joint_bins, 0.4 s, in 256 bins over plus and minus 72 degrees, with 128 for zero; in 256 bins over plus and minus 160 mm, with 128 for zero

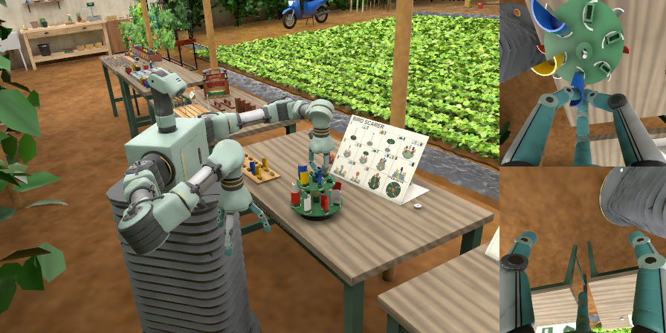R joints 102 62 -77 126 -121 133 108, 368 -291 277, 1 0 -100, -1 100 0, 142, tips 0 -82 147, 71 41 147, -71 41 147. L joints 91 44 -78 97 -135 130 71, 510 249 219, -1 2 -100, 43 90 1, 0, tips 0 7 145, 8 -4 146, -6 -3 146. Torso joints 320. Base. Camera 762 -1210 942, -32 85 -42, 95 31 -9

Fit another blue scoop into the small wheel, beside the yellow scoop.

128 128 128 128 128 128 128 255 128 128 128 128 128 128 128 128 128 123 128 128 129 127 124 130 30 128 128 128 128 128 128 128 128 128 128 128 128 128
